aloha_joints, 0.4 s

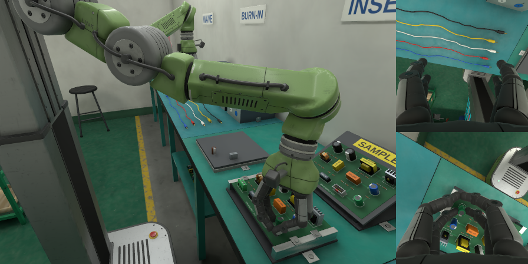R joints 31 -9 56 37 132 111 -6, 392 -442 869, -21 -12 -97, -50 87 0, 0, tips 19 -9 143, 18 4 141, -18 12 146, -18 -14 145. L joints 23 -19 63 70 117 151 -166, 429 348 1017, -1 0 -100, 18 -98 0, 126, tips 18 74 147, 18 -74 147, -18 -74 147, -18 74 147. Torso joints 848. Base. Camera 165 -694 1227, 25 86 -44, 96 -29 -3
[0.406, -0.340, 1.101, 1.227, 2.040, 2.640, -2.897, 1.00, 0.018, 0.074, 0.147, 0.018, -0.074, 0.147, -0.018, -0.074, 0.147, -0.018, 0.074, 0.147, 0.534, -0.158, 0.984, 0.642, 2.301, 1.939, -0.107, 0.00, 0.019, -0.009, 0.143, 0.018, 0.004, 0.141, -0.018, 0.012, 0.146, -0.018, -0.014, 0.145, 0.848, 0.000, 0.000, 0.000]

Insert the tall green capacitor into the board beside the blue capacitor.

[0.406, -0.340, 1.101, 1.227, 2.040, 2.640, -2.896, 1.00, 0.018, 0.074, 0.147, 0.018, -0.074, 0.147, -0.018, -0.074, 0.147, -0.018, 0.074, 0.147, 0.530, -0.153, 0.975, 0.640, 2.305, 1.927, -0.110, 0.00, 0.019, -0.004, 0.140, 0.018, -0.003, 0.138, -0.018, -0.006, 0.137, -0.018, 0.005, 0.137, 0.848, 0.000, 0.000, 0.000]
